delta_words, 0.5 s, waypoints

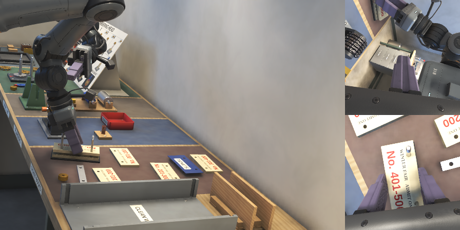R -193 540 1416, 42 90 6, 15 0 -99, 55. L -262 390 1619, -18 34 -92, -7 -94 -34, 0. Base. Camera 577, 4 28 96, 99 -15 0

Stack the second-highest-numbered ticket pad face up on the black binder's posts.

R left 1 down 7 near 1 tipright 1 open 11 L right 0 B500500500
